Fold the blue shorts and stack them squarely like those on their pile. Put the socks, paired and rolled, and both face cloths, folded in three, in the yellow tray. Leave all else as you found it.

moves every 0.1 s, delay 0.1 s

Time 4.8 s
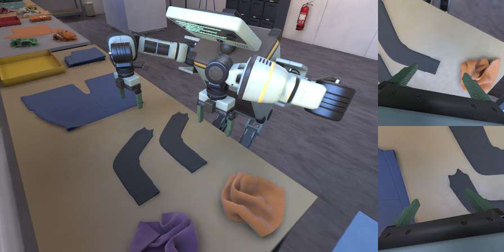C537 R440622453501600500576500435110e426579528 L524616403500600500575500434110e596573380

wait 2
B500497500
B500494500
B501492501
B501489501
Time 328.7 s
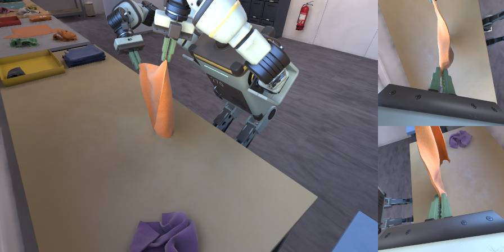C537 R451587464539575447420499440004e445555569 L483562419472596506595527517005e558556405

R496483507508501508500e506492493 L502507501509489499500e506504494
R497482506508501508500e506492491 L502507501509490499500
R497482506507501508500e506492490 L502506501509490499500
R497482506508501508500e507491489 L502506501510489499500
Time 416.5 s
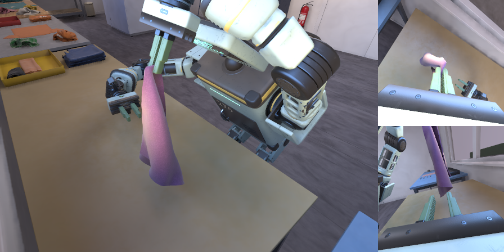C537 R455607406555504417417500445028e438615527 L482547364466591475419486557004e560542358

hold
hold
hold
hold
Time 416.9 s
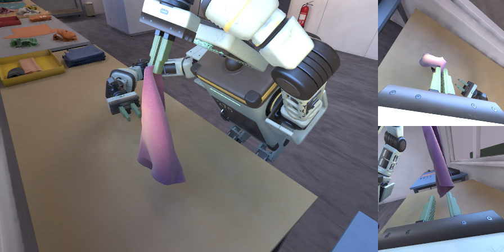C537 R455607406555504417417500445028e438615527 L482547364466591475419486557004e560542358

hold
hold
hold
hold
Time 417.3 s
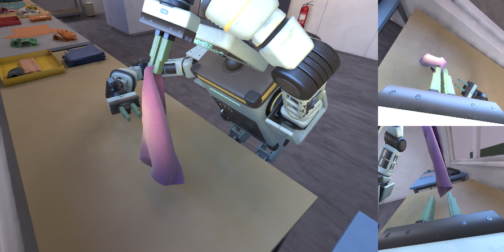C537 R455607406555504417417500445028e438615527 L482547364466591475419486557004e560542358

hold
hold
hold
hold
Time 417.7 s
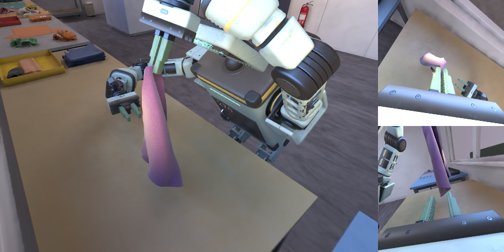C537 R455607406555504417417500445028e438615527 L482547364466591475419486557004e560542358

hold
hold
R500500493499498499500
R499499486499496499500
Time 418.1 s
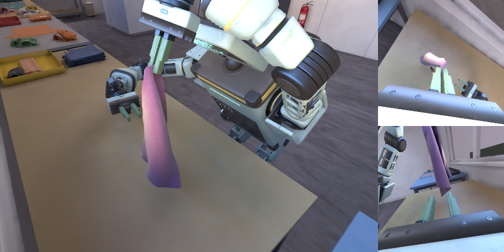C537 R455607406555504417417500445028e438615527 L482547364466591475419486557004e560542358

R498499480499496499500
R497499476499496499500
R497500474499495499500
R497500474499495499497
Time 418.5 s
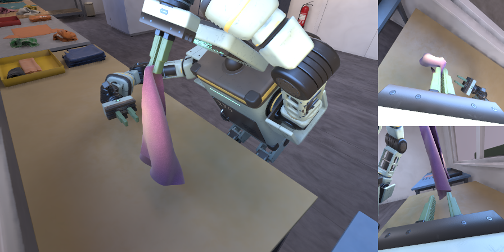C537 R454607398560501420420500440028e437617517 L482547364466591475419486557004e560542358

R499499476498496499500
R501499478498496499500
R503500480499497499500
R505499481
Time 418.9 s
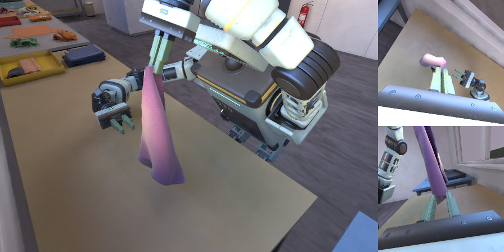C537 R454607387566498425425500434025e437619503 L482547364466591475419486557004e560542358

R506499483500499500500
R506500483500498500500
R506500484499498500500
R506500485499499499500
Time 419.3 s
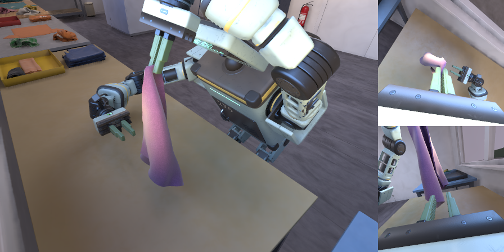C537 R456607380568498427427500432025e438619494 L482547364466591475419486557004e560542358

R505500488500499499500
R504500490500499500500
R502499494500499500500
hold
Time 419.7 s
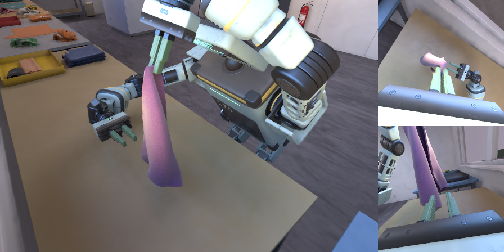C537 R458607374570497428428500430025e439619487 L482547364466591475419486557004e560542358

hold
hold
hold
hold
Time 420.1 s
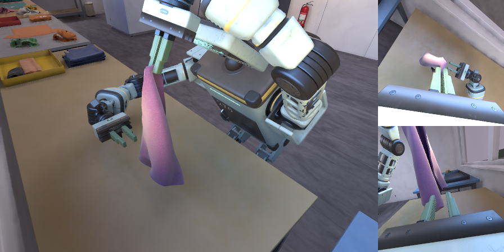C537 R458607373570497429429500430025e439619487 L482547364466591475419486557004e560542358

hold
hold
hold
hold
hold
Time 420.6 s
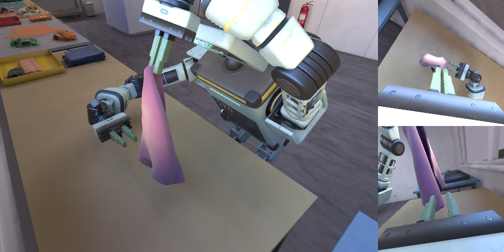C537 R458607373570497429429500430025e439619487 L482547364466591475419486557004e560542358

hold
hold
hold
hold
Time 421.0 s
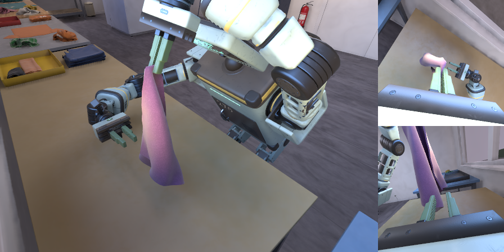C537 R458607373570497429429500430025e439619487 L482547364466591475419486557004e560542358

hold
hold
hold
hold
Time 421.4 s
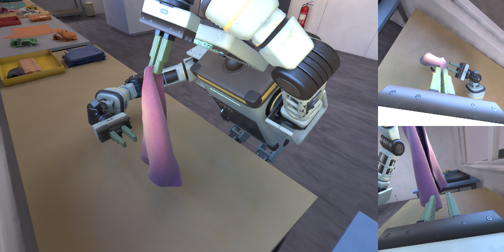C537 R458607373570497429429500430025e439619487 L482547364466591475419486557004e560542358

hold
hold
hold
hold
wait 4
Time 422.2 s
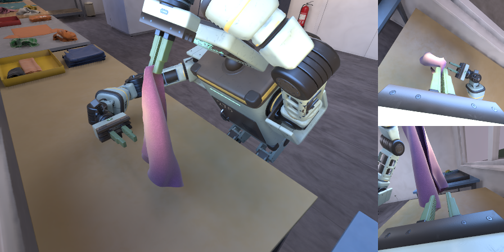C537 R458607373570497429429500430025e439619487 L482547364466591475419486557004e560542358

hold
hold
hold
hold
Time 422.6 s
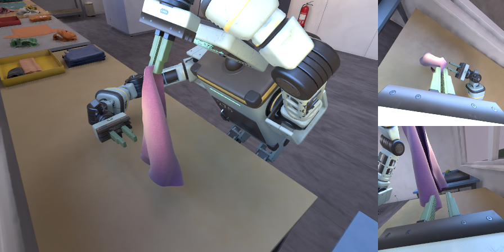C537 R458607373570497429429500430025e439619487 L482547364466591475419486557004e560542358

hold
hold
hold
hold
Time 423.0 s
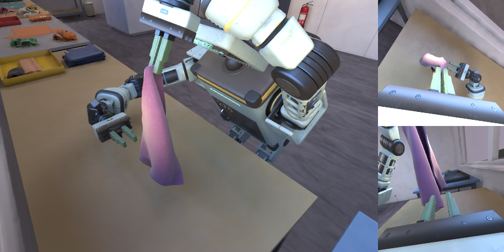C537 R458607373570497429429500430025e439619487 L482547364466591475419486557004e560542358

hold
hold
hold
hold
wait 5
